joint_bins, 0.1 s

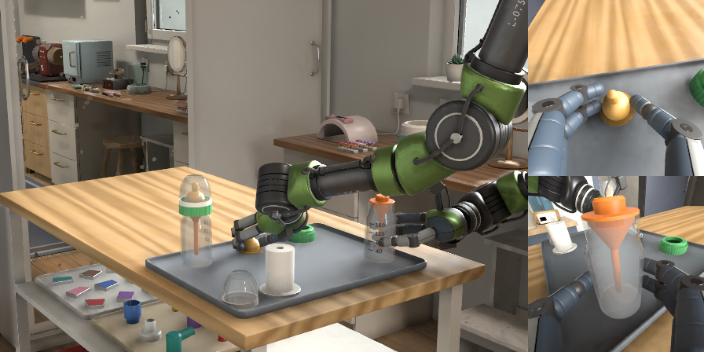R joints -24 9 50 93 -72 -24, 482 171 49, 55 82 -17, 83 -55 0, 51, tips 0 -33 145, 12 35 147, -12 35 146. L joints 22 13 62 57 -66 13, 667 339 26, 81 -1 -58, -15 -97 -20, 31, tips 0 25 145, 12 -23 147, -12 -24 147. Torso joints 775. Base. Camera -556 1227 497, 78 -58 -22, -60 -80 0

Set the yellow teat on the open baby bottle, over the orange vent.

128 128 128 128 128 128 73 128 128 128 128 128 128 128 128 128 128 126 133 126 125 132 57 128 128 128 128 128 128 128 128 128 128 128 128 128
